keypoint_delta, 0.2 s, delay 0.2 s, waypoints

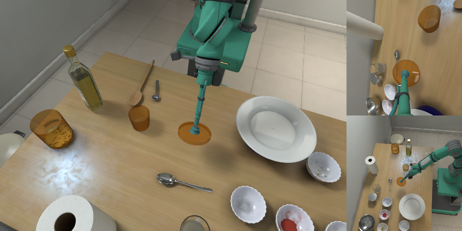R 82 571 324, -10 85 -51, -2 51 86, 0. Camera 698, 2 83 56, 100 -2 0

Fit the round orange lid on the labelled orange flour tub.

R492494503498496495498497495
